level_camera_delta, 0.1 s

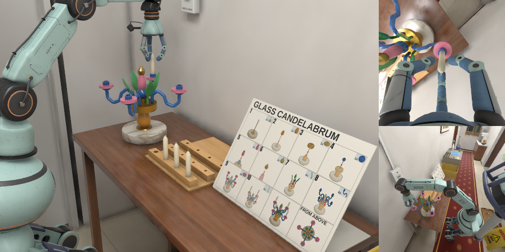R -152 383 1683, -1 100 -6, 66 6 75, 31, tips 0 -24 147, 20 11 146, -20 12 146. Base. Camera 669, 0 38 93, 100 1 0

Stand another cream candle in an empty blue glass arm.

R500466500500500500501i500500500m499500500 B500500500
